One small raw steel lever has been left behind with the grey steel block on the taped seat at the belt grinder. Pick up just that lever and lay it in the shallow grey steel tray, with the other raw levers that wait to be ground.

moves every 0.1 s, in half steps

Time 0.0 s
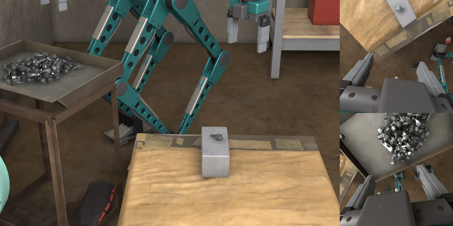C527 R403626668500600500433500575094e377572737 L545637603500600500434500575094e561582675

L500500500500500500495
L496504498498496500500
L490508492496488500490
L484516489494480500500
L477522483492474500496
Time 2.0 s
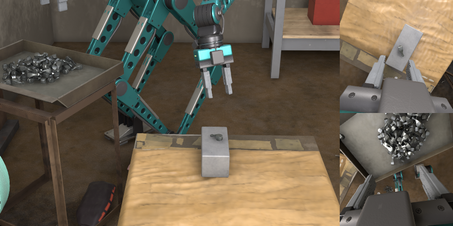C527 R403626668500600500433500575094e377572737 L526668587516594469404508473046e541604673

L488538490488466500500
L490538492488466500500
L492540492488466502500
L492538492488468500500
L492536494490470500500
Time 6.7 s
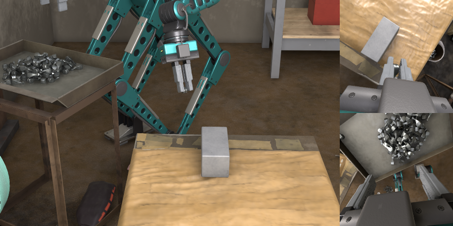C527 R403626668500600500433500575094e377573737 L500663592514589456404500471014e533611677

L409468540502536500500
L410472542500536502500
L408476544500536502500e498500496
L408480544500536500500
L408484542500536500500
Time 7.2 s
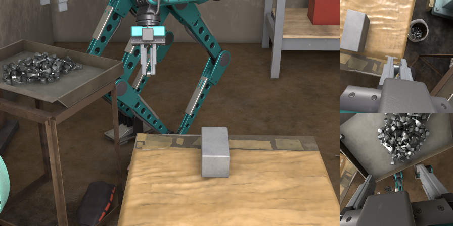C527 R403626668500600500433500575094e377573737 L475656603498589454400500505014e532612677

L406488544500536500500
L406490546500536500500
L406494546500536502500
L406500546502536502500
L406504546502536500500
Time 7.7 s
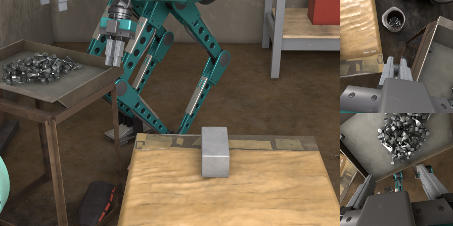C527 R403626668500600500433500575094e377573737 L448655616482589458408500539014e524614674

L408510546500536500500
L410514548500536500500
L412522545500534502500
L418530541500532502500
L431540535500528500500
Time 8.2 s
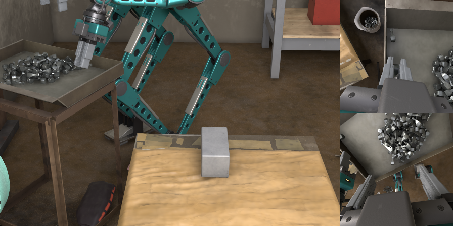C527 R403626668500600500433500575094e377573737 L424661628470589466425500567014e511617673

L445546528500522500500
L463550519
L476550513
L490546506
L496538502
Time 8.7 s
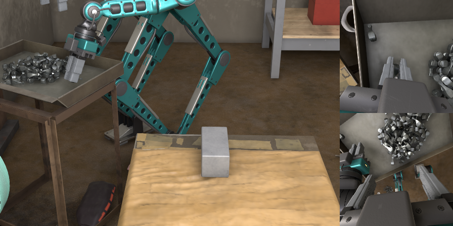C527 R403626668500600500433500575094e377573737 L417674632468589468430500572014e503619676

L500528502
L500518500
L500510500
hold
hold
L502500500500500500520
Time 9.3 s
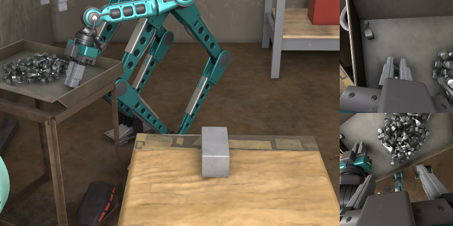C527 R403626668500600500433500575094e377573737 L416678632467589468430500572014e502620677

hold
hold
hold
hold
hold
L500498500
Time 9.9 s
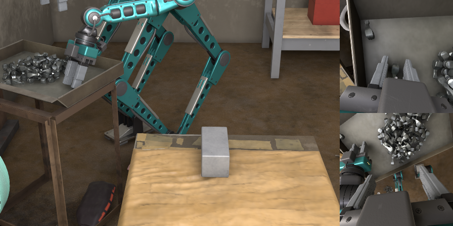C527 R403626668500600500433500575094e377573737 L417678632467589468430500572034e502620677

L500484500
L500466498500500500540
L504446498500500500540
L510430496500500500540
L520420489500500500540e525484473
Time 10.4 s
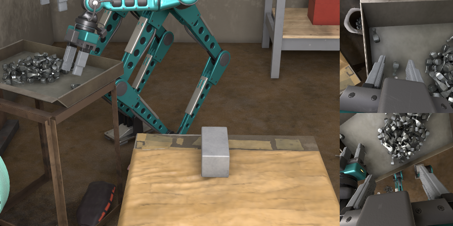C527 R403626668500600500433500575094e377573737 L418666632467589468430500572045e505619674

L529418485500500500540
L535428481502500500540
L539446480
L533466483
L524480487
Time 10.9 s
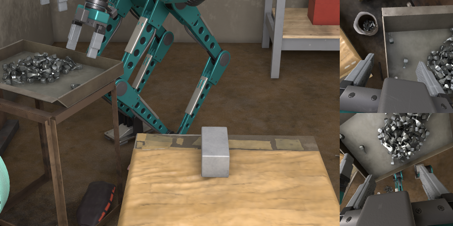C527 R403626668500600500433500575094e377573737 L427649627467589469430500572090e513614668

L512490494
L504498498
hold
hold
hold
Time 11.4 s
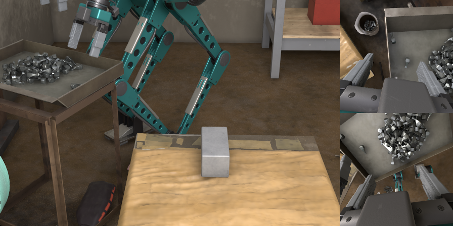C527 R403626668500600500433500575094e377573737 L429648626467589469430500572094e515613668

hold
hold
hold
hold
hold
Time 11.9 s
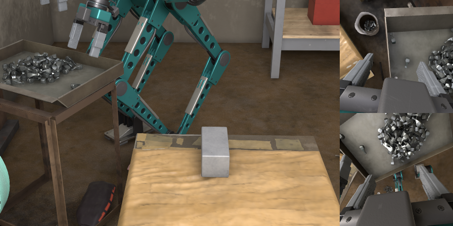C527 R403626668500600500433500575094e377573737 L429648626467589469430500572094e515613668

hold
hold
hold
hold
hold
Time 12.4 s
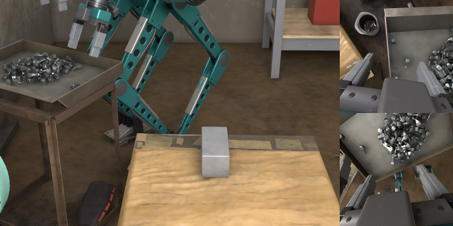C527 R403626668500600500433500575094e377573737 L429648626467589469430500572094e515613668

done
